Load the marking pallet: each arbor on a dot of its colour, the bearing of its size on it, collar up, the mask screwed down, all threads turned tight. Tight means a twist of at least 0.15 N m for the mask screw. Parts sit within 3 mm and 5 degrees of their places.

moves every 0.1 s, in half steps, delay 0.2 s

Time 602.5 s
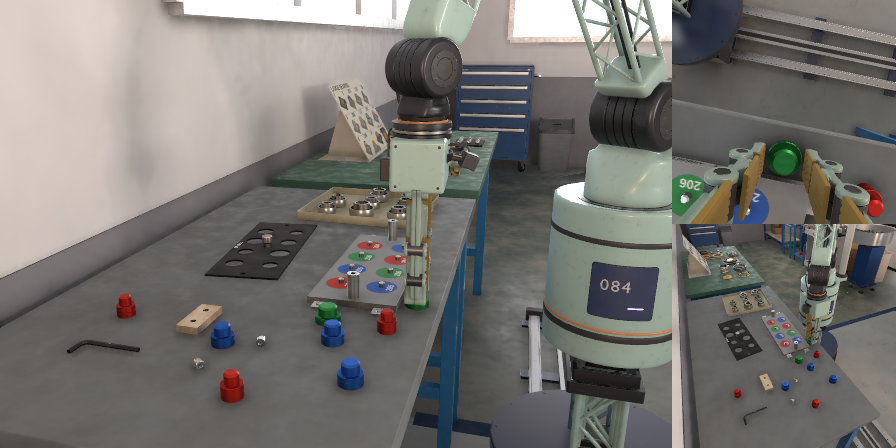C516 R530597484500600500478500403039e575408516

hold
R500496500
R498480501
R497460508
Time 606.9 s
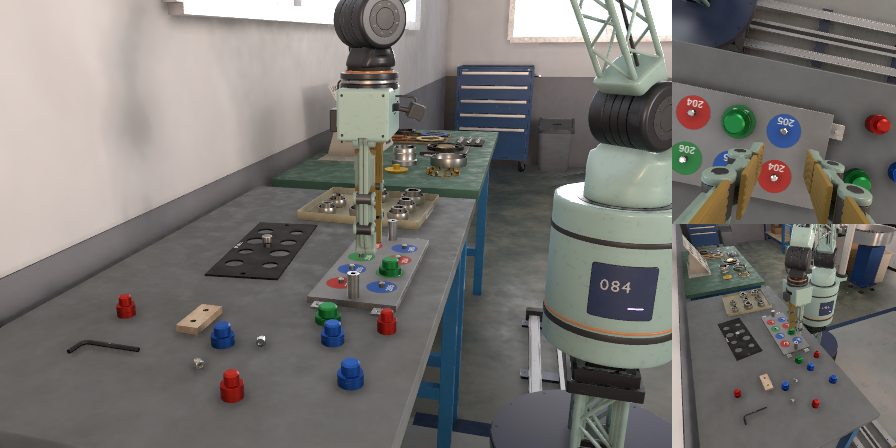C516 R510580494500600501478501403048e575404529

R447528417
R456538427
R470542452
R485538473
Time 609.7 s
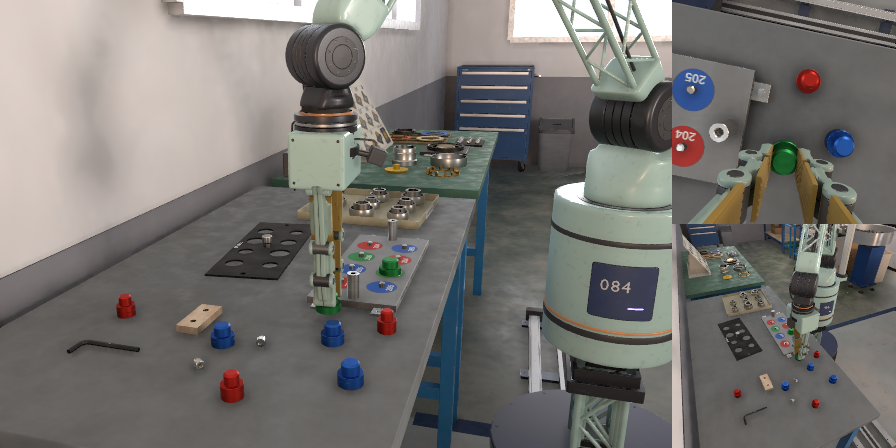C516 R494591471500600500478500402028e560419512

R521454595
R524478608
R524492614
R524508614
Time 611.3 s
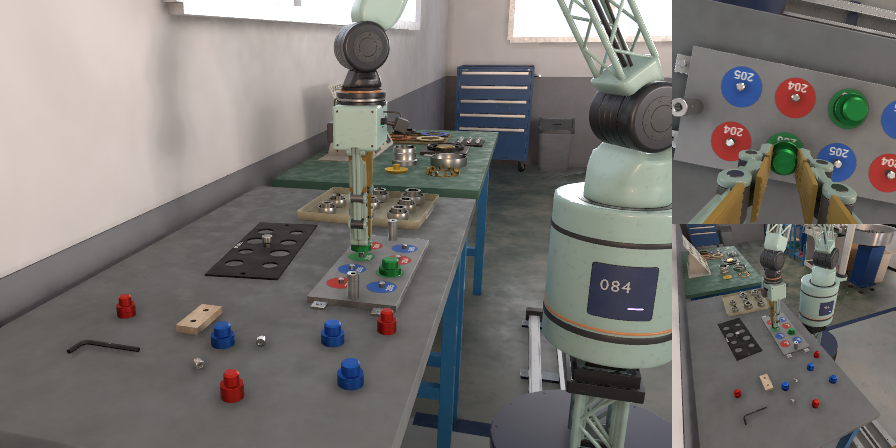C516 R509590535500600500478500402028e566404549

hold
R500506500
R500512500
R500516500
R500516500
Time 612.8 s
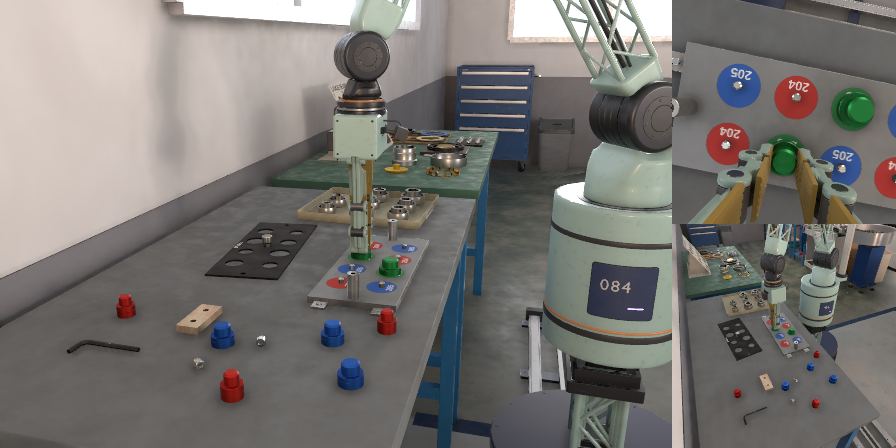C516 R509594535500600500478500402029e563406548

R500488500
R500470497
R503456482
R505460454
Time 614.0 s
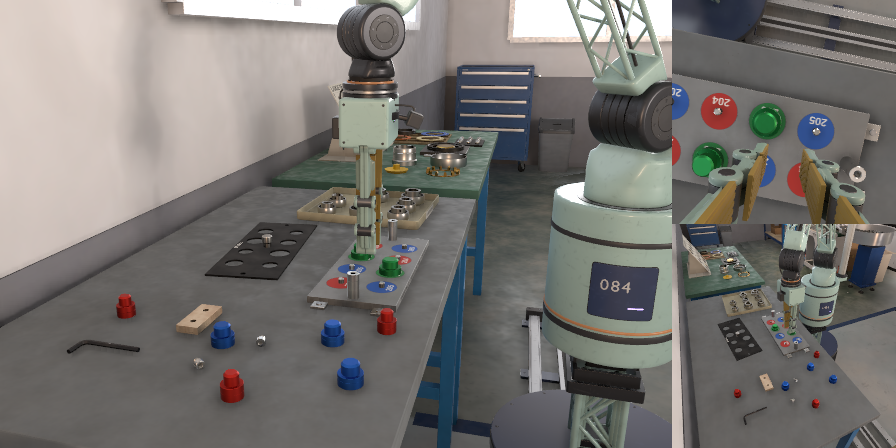C516 R512584505500600502478502403039e573403533

R511504393
R511506393
R509508397
R509512403
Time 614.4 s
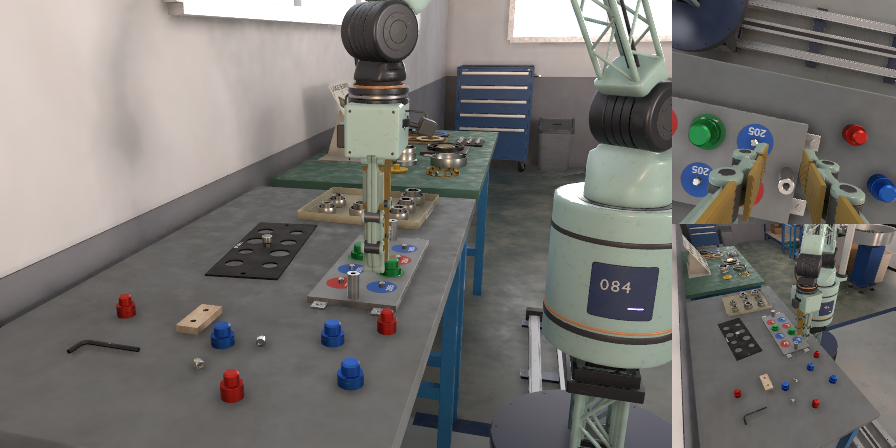C516 R514585483500600502478502403039e574406520

R507518423
R504524449
R500522476
hold
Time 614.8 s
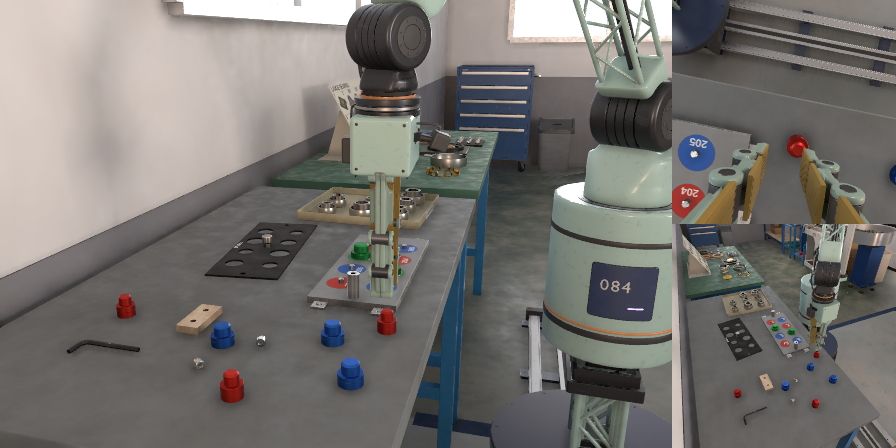C516 R516587463500600502478502403039e574411509

hold
hold
hold
R501514502
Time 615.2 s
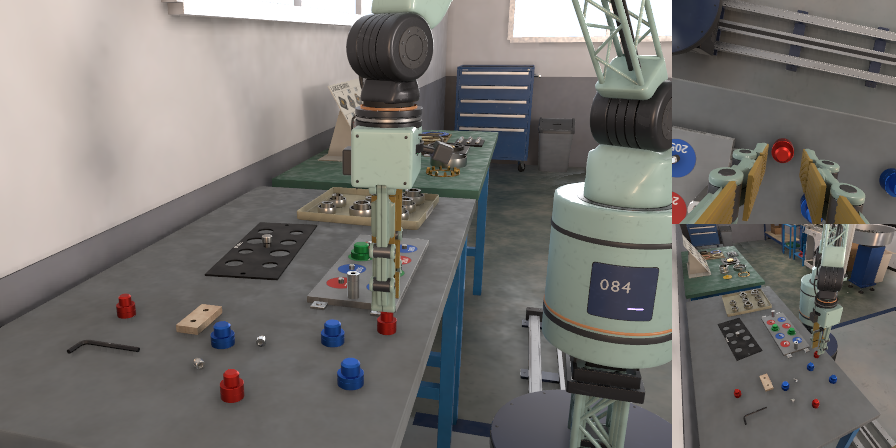C516 R516590460500600500478500403039e573413507

R503526503
R501532502
R501524502
R500514500
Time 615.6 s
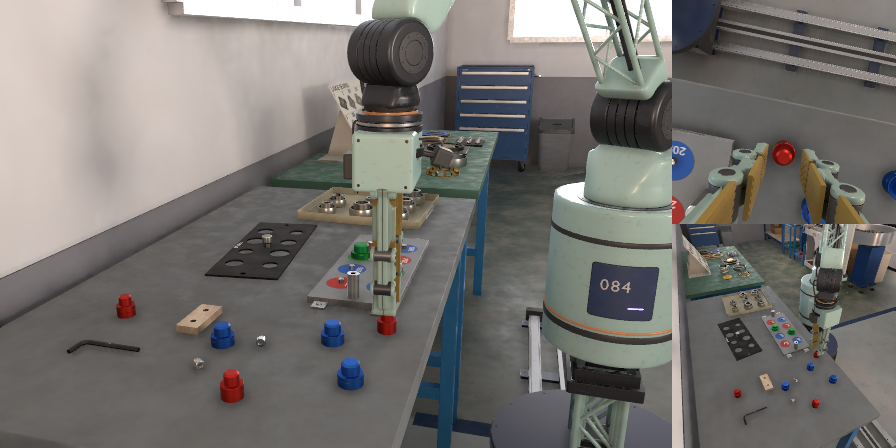C516 R516592461500600500478500402039e572414506

R500506500
hold
hold
R500500500500500500461
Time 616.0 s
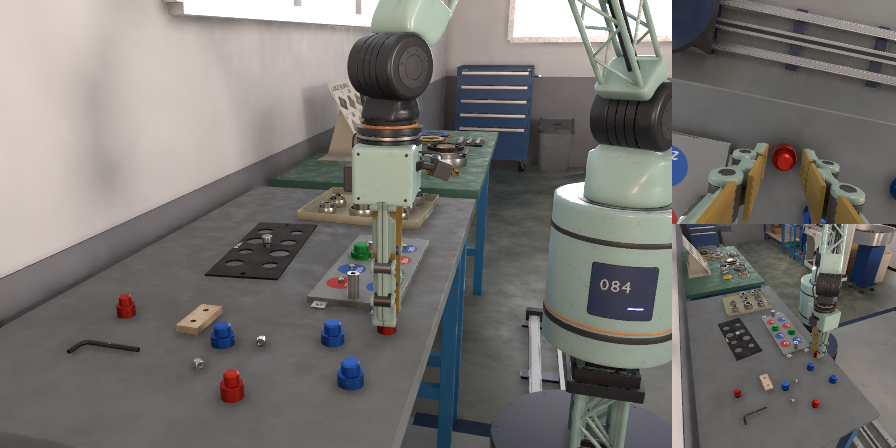C516 R516596461500600500478500403039e570416505

hold
hold
hold
hold
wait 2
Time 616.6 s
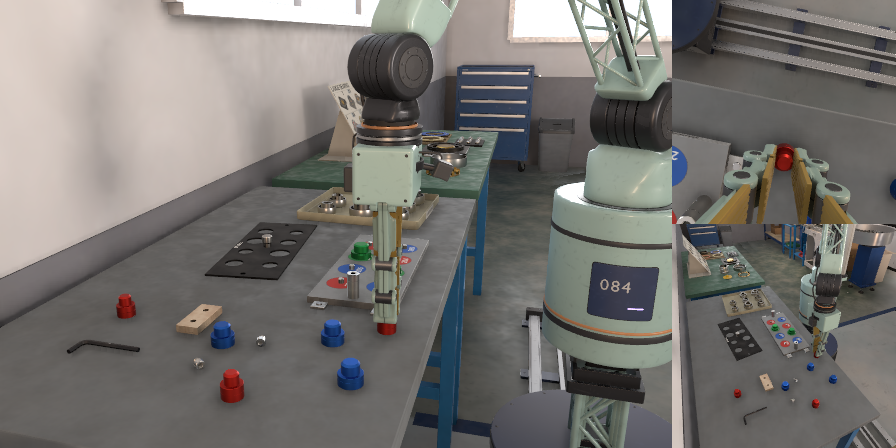C516 R516596461500600500478500403018e570416505

hold
R500486503
R498464507
R490442525
R478432551
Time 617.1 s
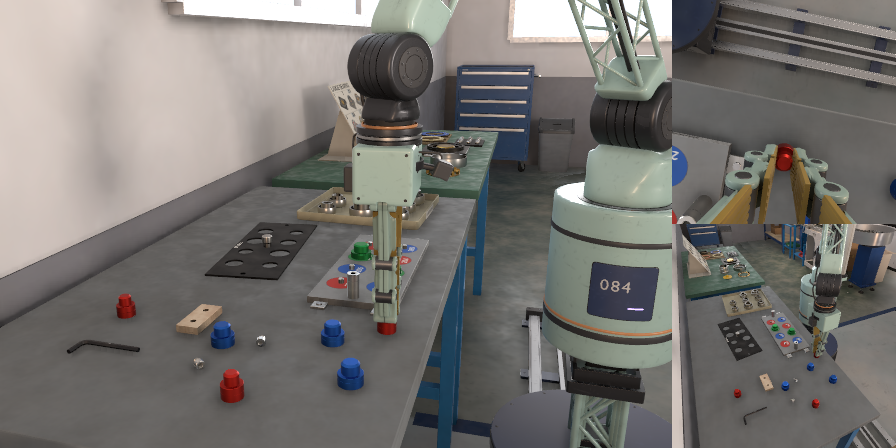C516 R516595461500600500478500402017e571416505

R466436577
R460450592
R457472600
R455490604
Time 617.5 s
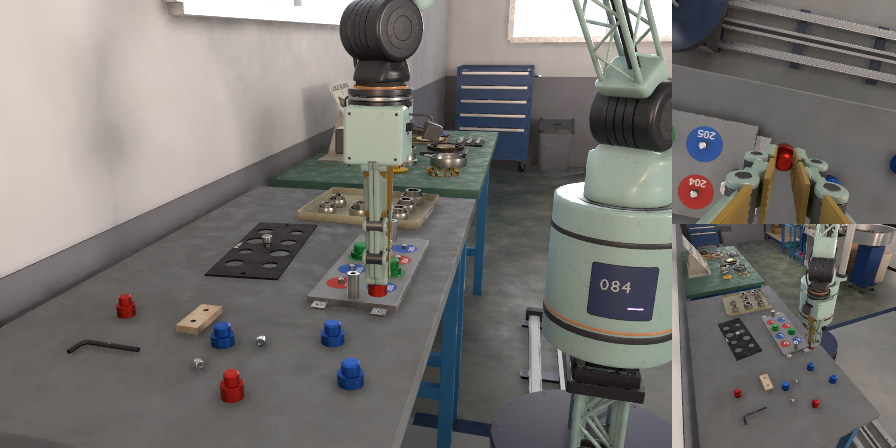C516 R512582470500600499478499402017e575408516

R457510600
R460534592
R471548570
R481552540
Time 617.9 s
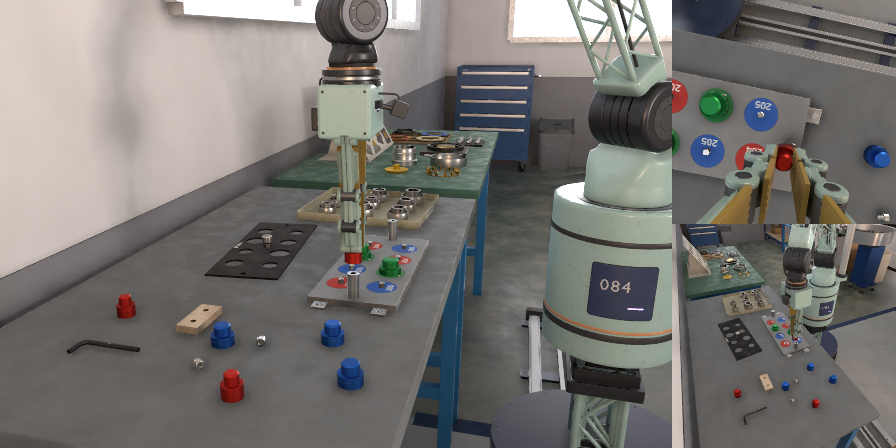C516 R503579491501600498478498402017e571405529

R495538515
hold
hold
hold
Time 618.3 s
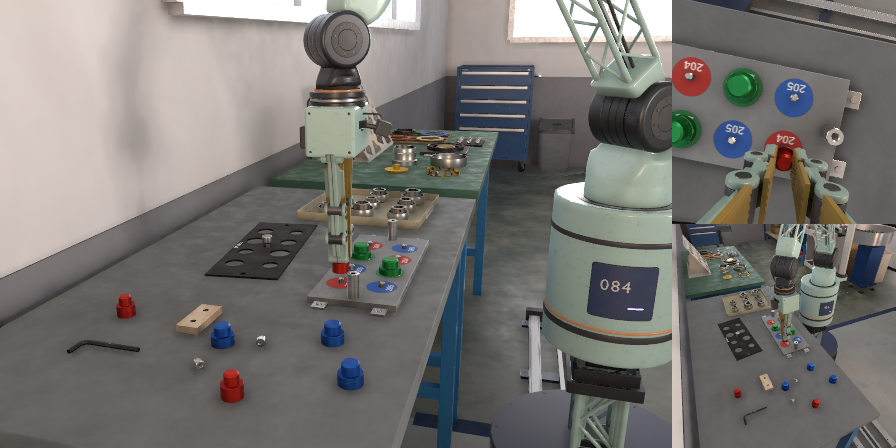C516 R499588501501600499478499403017e564410531

R499502498
hold
hold
R499500498
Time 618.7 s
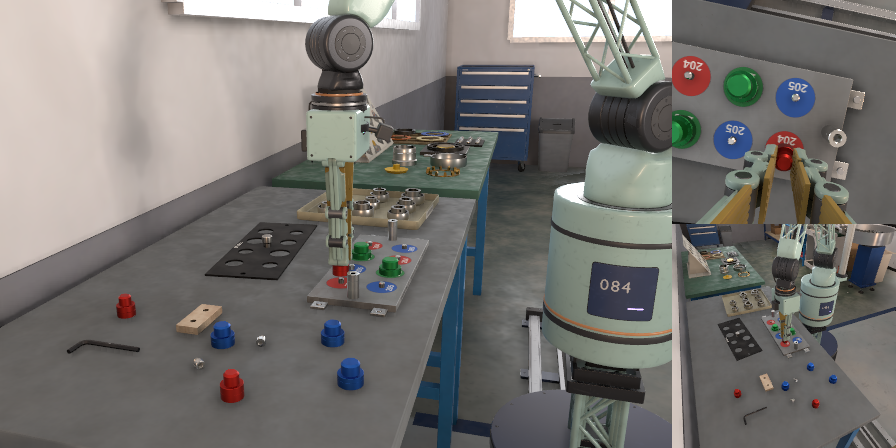C516 R499589501500600500478500402017e564410530

hold
hold
hold
R500506500
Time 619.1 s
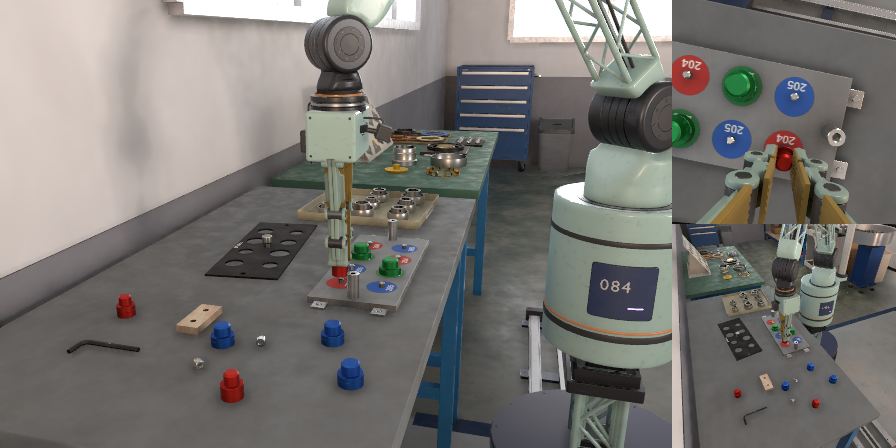C516 R499589501500600500478500402017e563410530

R503514500
R503518500
R501516502
R500512500
R500508500
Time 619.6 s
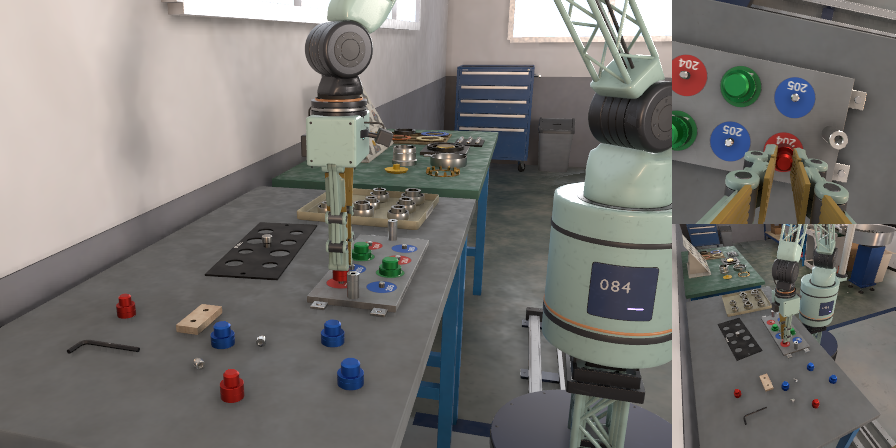C516 R499591501500600500478500403017e562411530

R500504500
hold
hold
R500502500500500500525
hold
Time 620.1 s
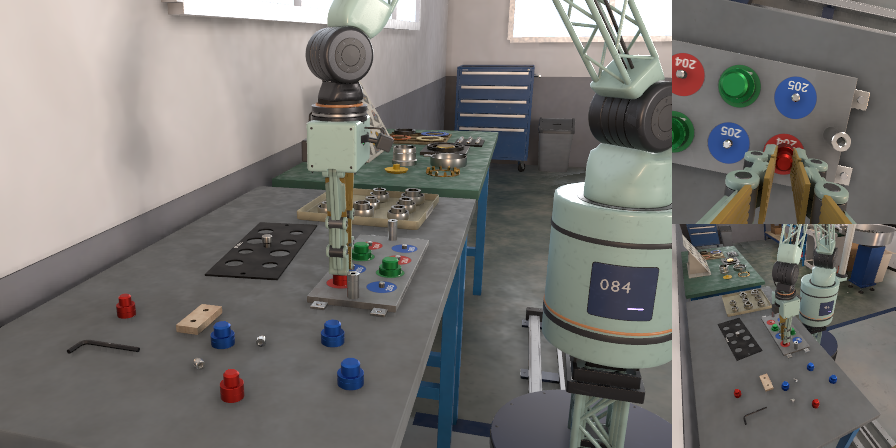C516 R499593501500600500478500402017e561412529

hold
hold
hold
hold
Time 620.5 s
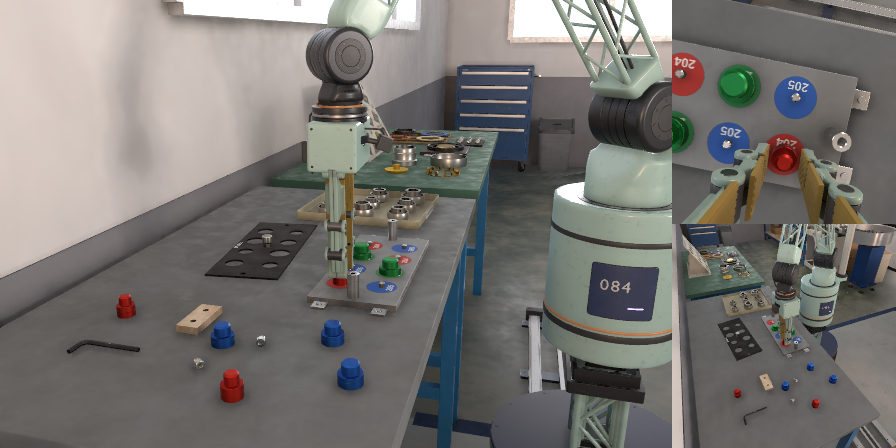C516 R499593501500600500478500402042e561412529

R499488498
R499470496
R499452480
R496442453
R496448425
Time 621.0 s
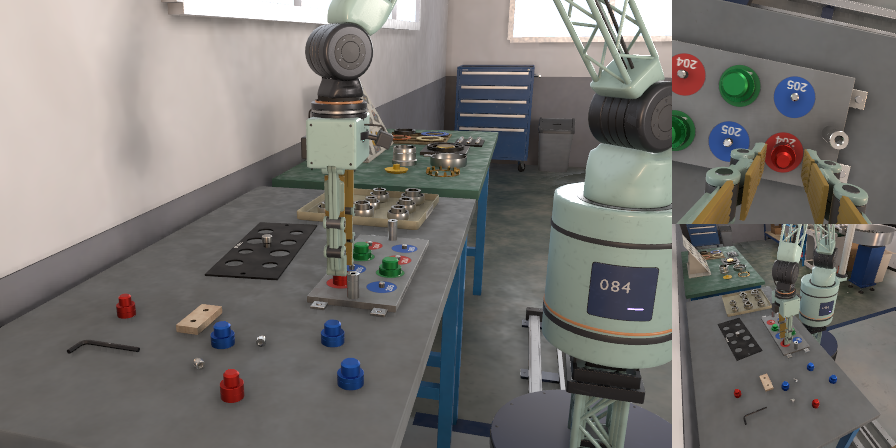C516 R499590501500600500478500402043e563411530

R496464409
R493484400
R492496396
R492506396
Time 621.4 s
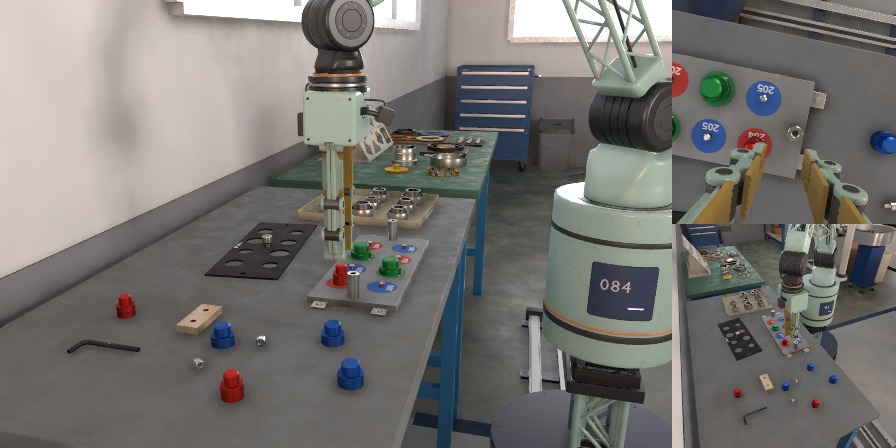C516 R498580488500600500478500403043e568408525

R494514397
R494526405
R495536415
R495542433
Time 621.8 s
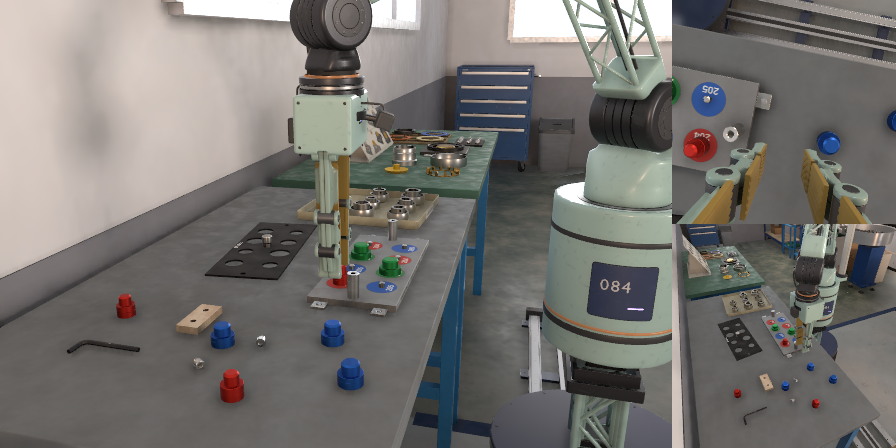C516 R496580466500600501478501403043e567414513

R496542459
R498530483
R499514496
R500502500
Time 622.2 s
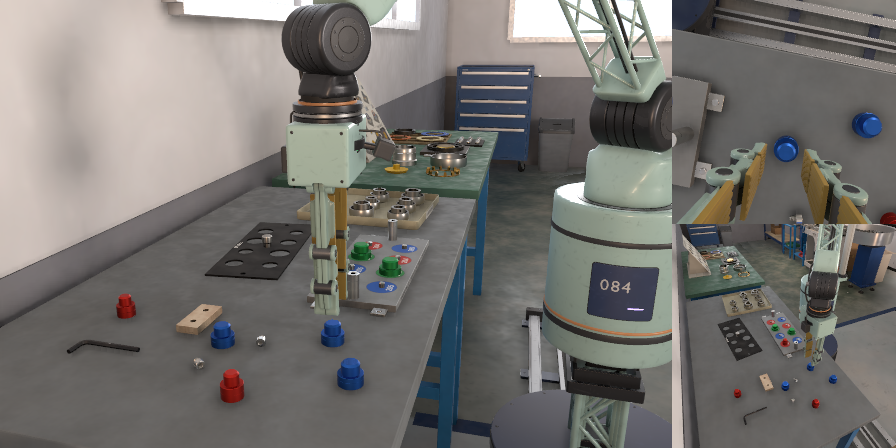C516 R496588452501600502478502403043e563422503

hold
hold
hold
hold
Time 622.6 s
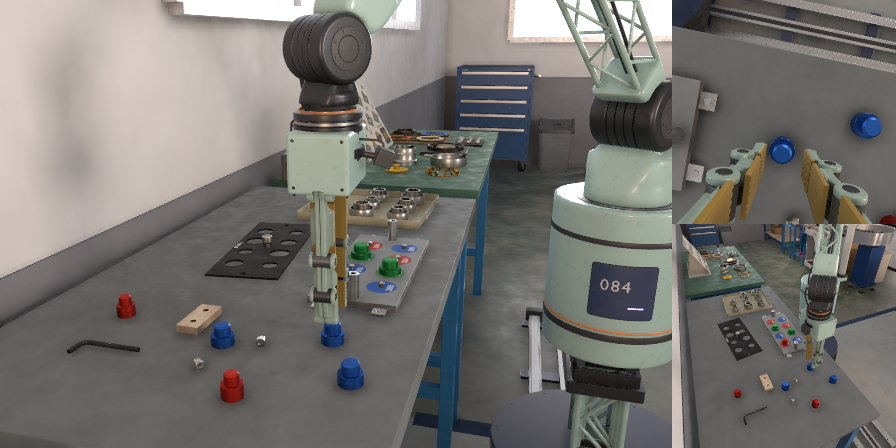C516 R495590452500600500478500402043e562423502

R501500502
hold
hold
hold
R501514502
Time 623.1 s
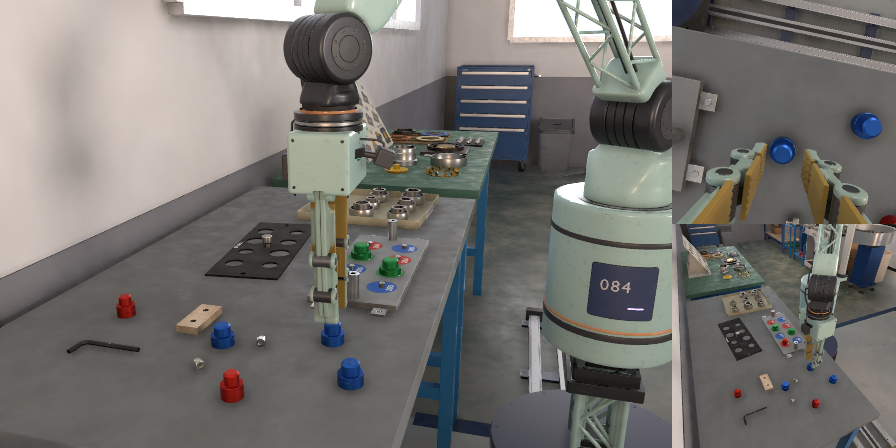C516 R496590452500600500478500402043e563422503

R503528503
R503534503
R501528502
R500516500
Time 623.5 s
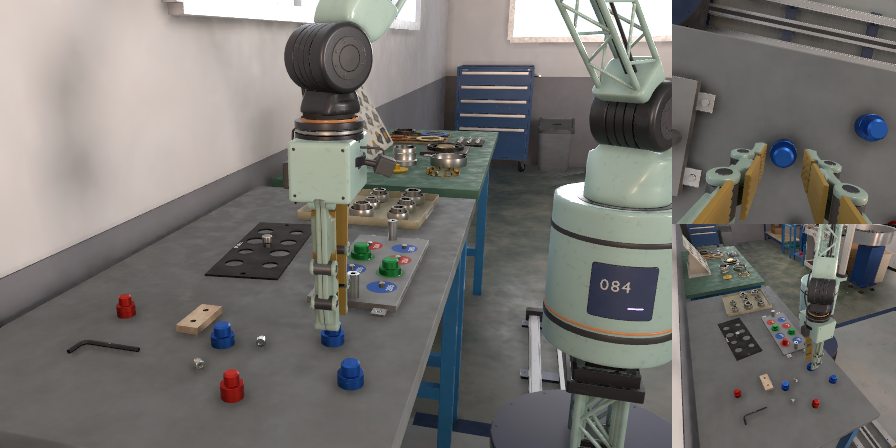C516 R496594452500600500478500402043e562424502

R500508500
hold
hold
R500500500500500500460
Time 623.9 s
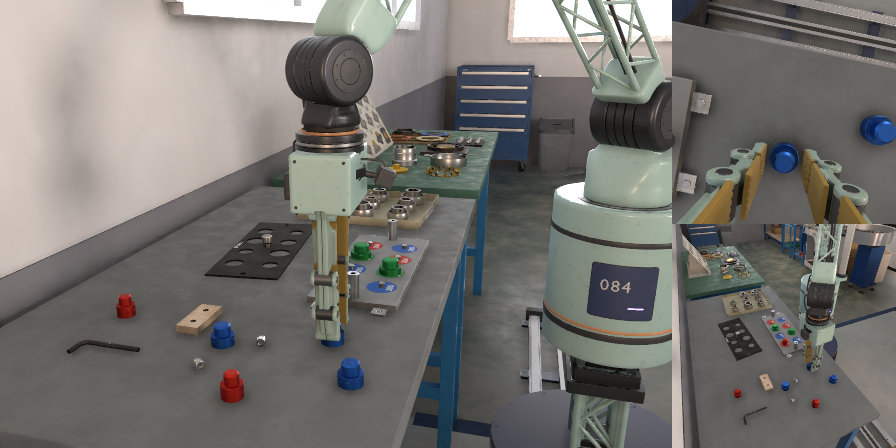C516 R496596452500600500478500402043e560425501

R500500500500500500460
R500500500500500500460
hold
R500500500500500500467
hold
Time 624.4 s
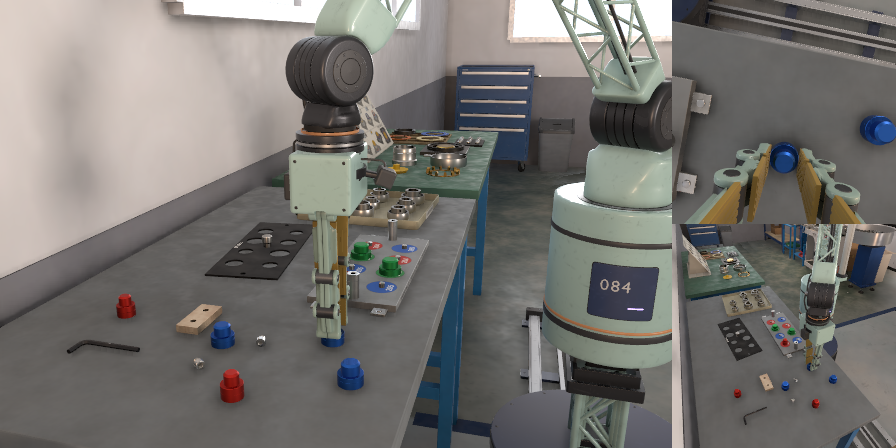C516 R496596452500600500478500402025e560425501

R500496500
R500480503
R503460510
R515442532
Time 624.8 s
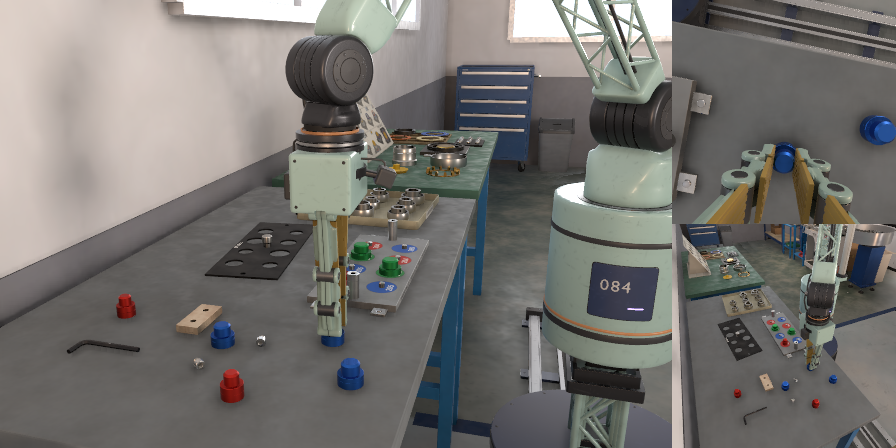C516 R496596452500600500478500402022e560425501

R524434553
R534442573
R538456584
R541474591
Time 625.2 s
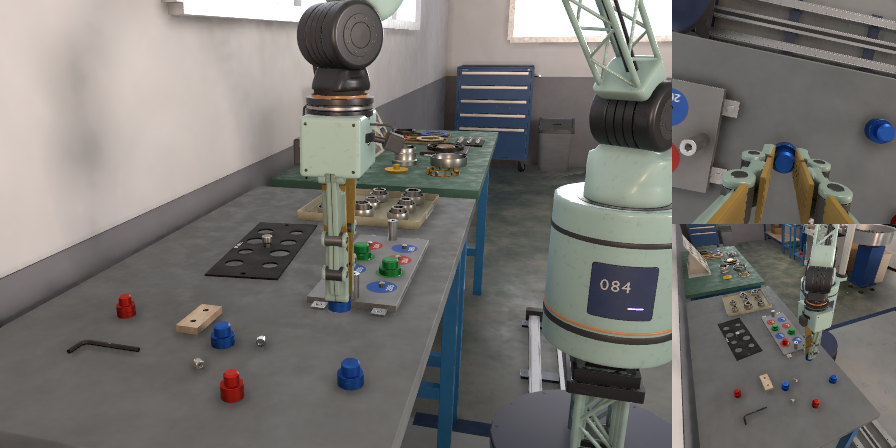C516 R499584460499600499478499403022e566417508

R543482593
R543498593
R543510593
R538528584
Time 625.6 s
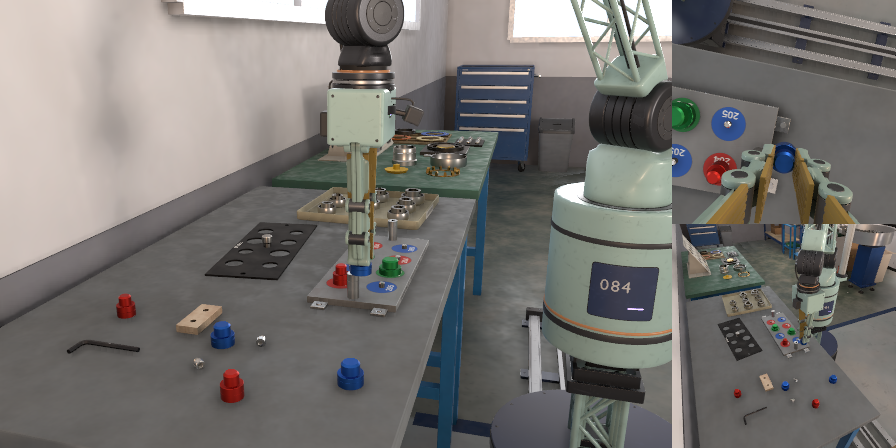C516 R508579479499600498478498403022e574407520

R532542570
R519546544
R510540521
R504522505
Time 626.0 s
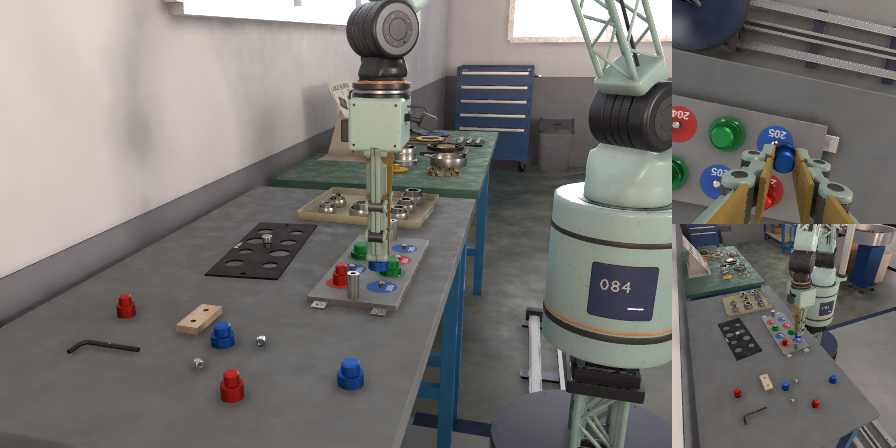C516 R516585495500600499478498403022e576403528

hold
R500500500
hold
hold
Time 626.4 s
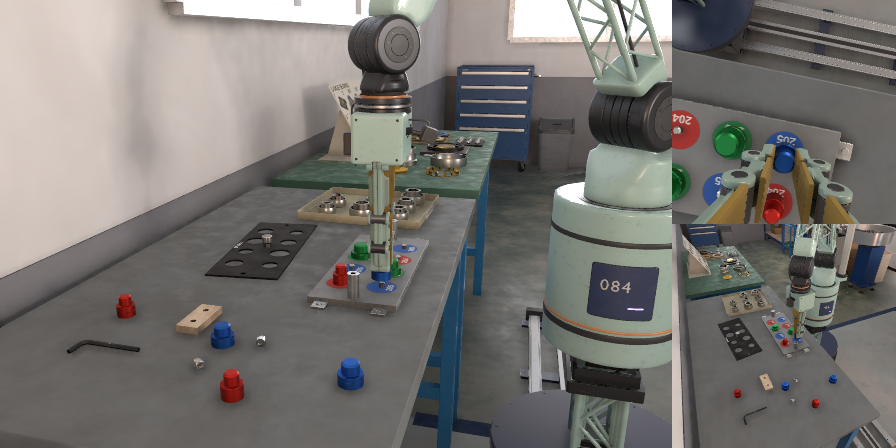C516 R516589496500600500478500402022e572405527

hold
R503506500
R503512500
R503516500
R500516500
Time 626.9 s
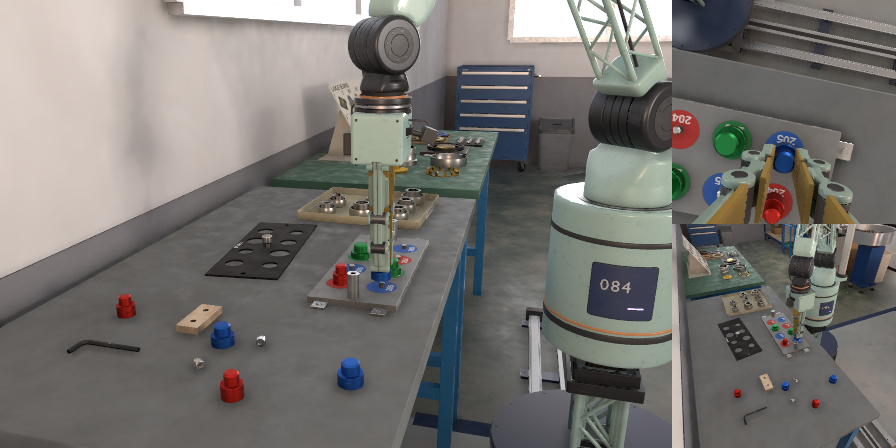C516 R516590496500600500478500402022e572406527

R500512500
R500508500
hold
hold
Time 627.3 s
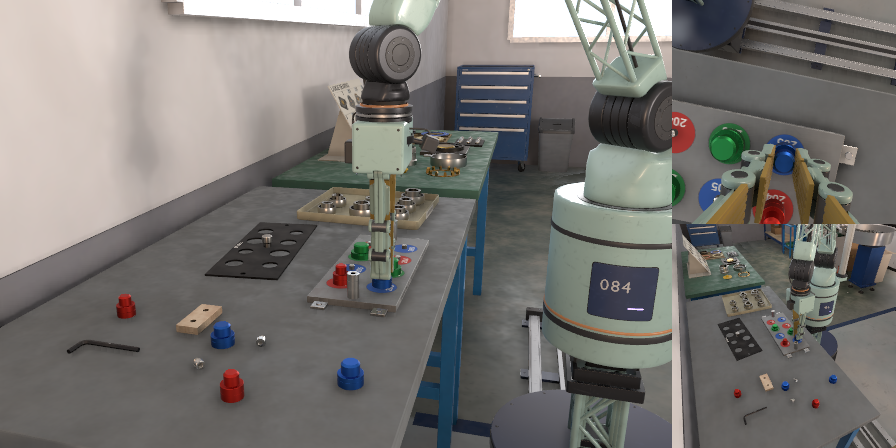C516 R517593496500600500478500402022e570407525

R500500500
hold
R500500500500500500520
hold
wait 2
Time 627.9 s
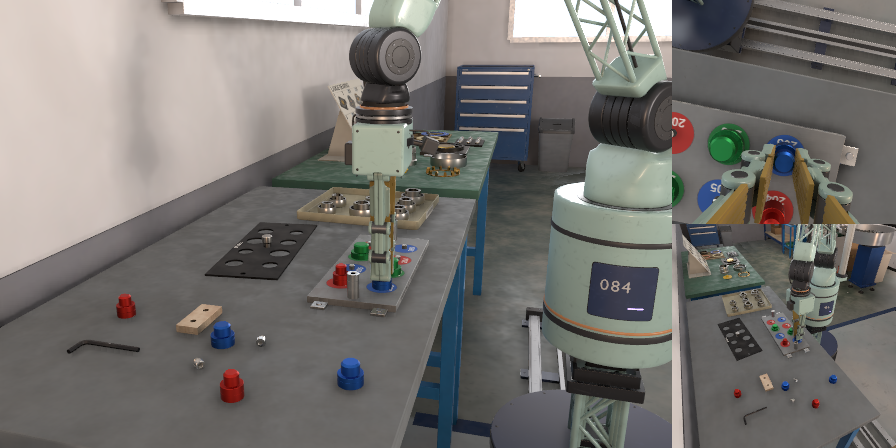C516 R517593496500600500478500402023e570407525

R500498500
R499482498
R498464491
R494456468
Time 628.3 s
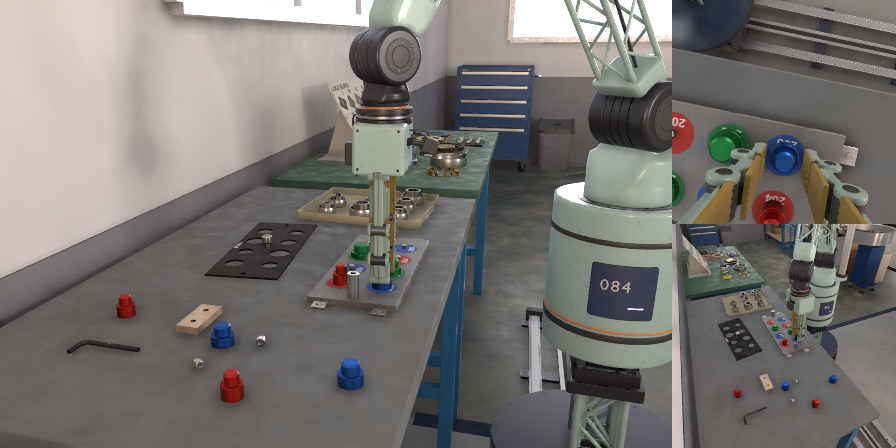C516 R517593496500600500478500402043e570407525

R489464444
R482480418
R480490403
R478498395
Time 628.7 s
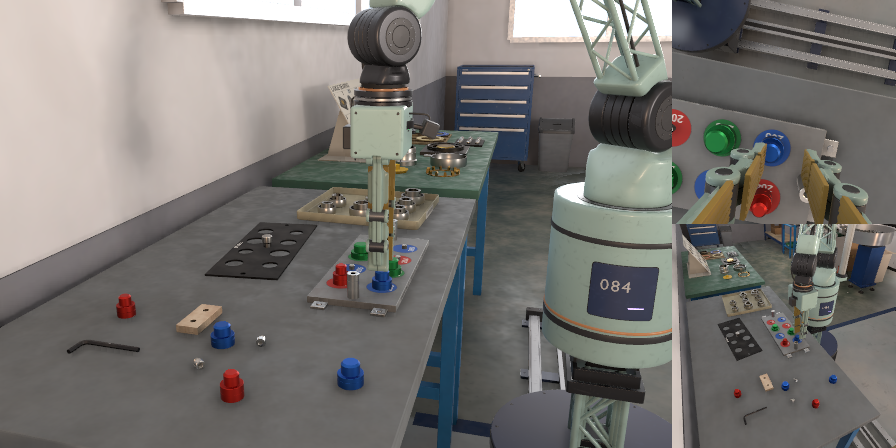C516 R515586490500600500478500402043e575405525

R479498396
R479500396
R479504396
R478506398
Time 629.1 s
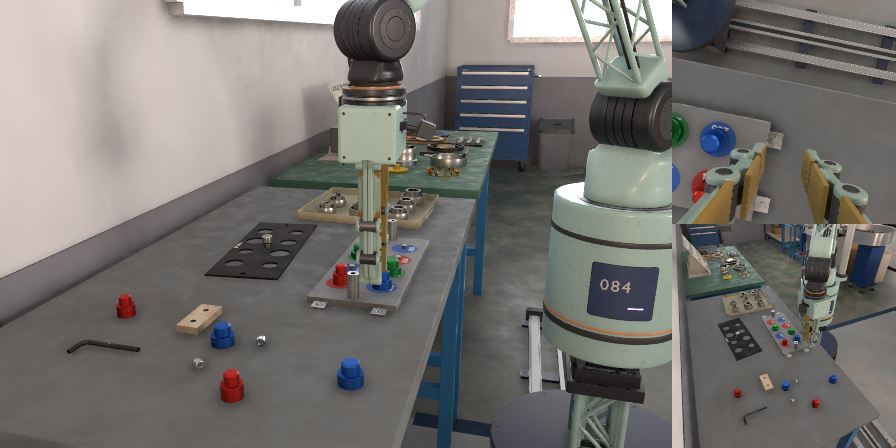C516 R511584470500600501478501403043e573410514

R478506398
R478506398
R479508396
R479512402
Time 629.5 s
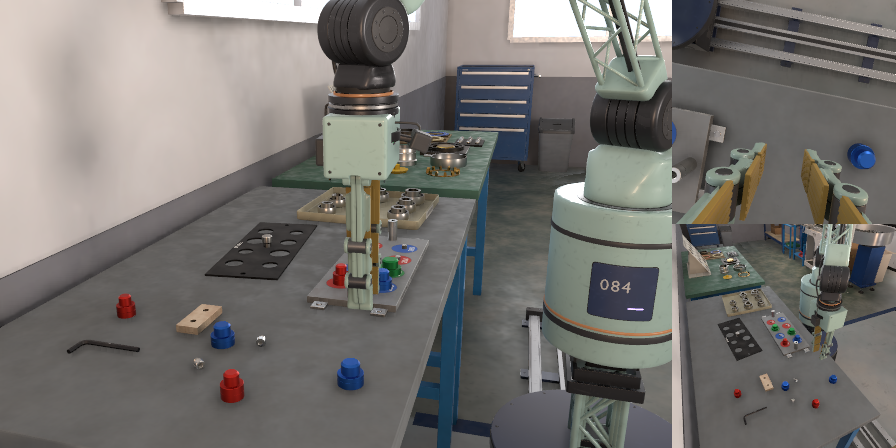C516 R507584449501600502478502403043e571417502

R483514412
R486520438
R493526464
R495518488
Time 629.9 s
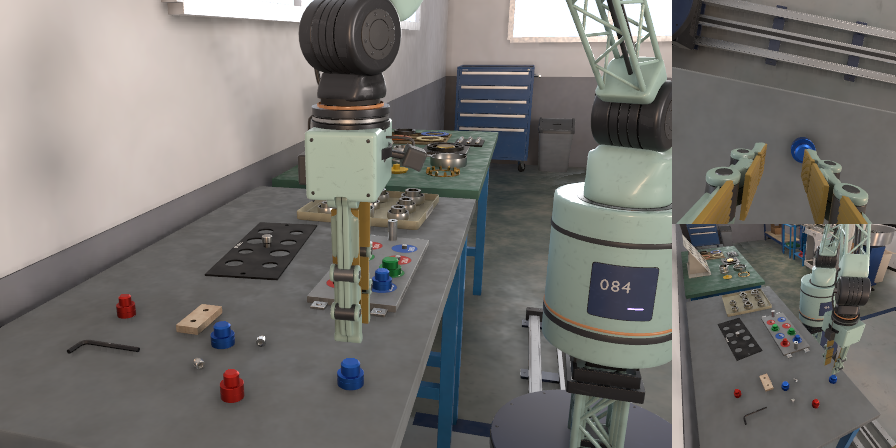C516 R502586428501600502478502403043e568427490

hold
hold
R500500500
hold
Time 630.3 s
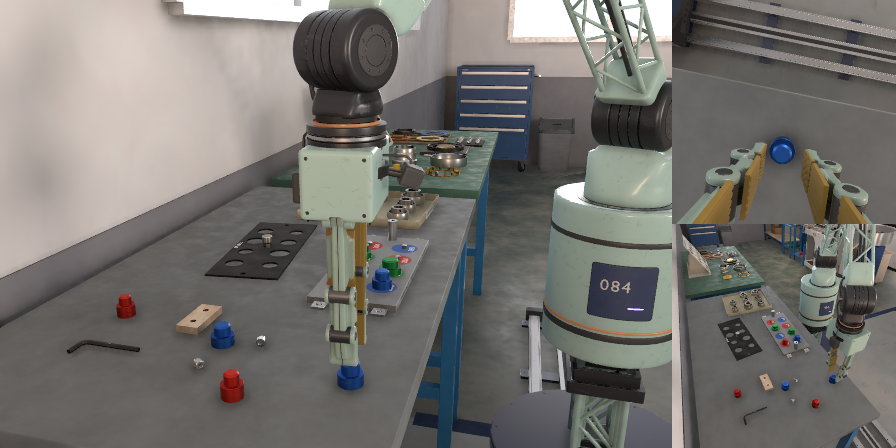C516 R501590424500600501478501402043e566430487

hold
R503514503
R504528505
R503536503
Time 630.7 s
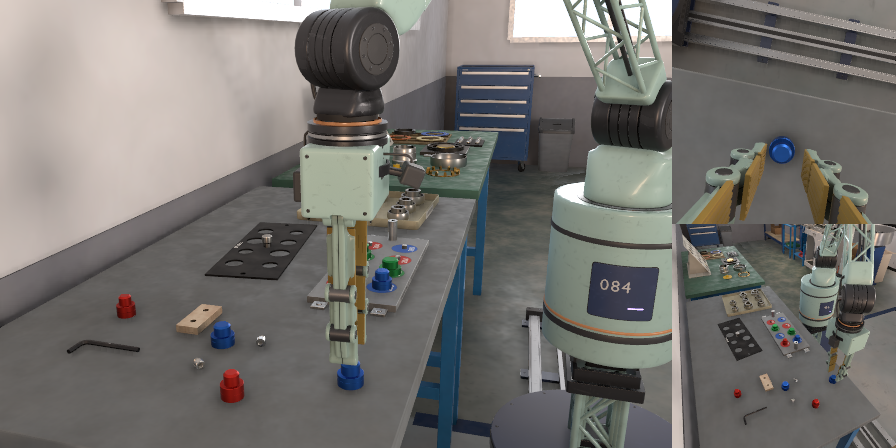C516 R501590424500600500478500402043e566430487

R500530500
R500518500
hold
hold
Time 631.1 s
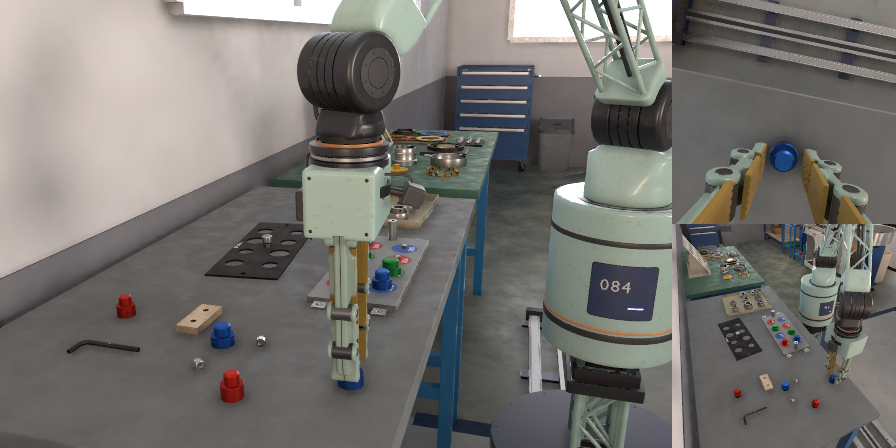C516 R502596424500600500478500402043e565432485

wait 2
R500500500500500500460
R500500500500500500460
R500500500500500500460
R500500500500500500465
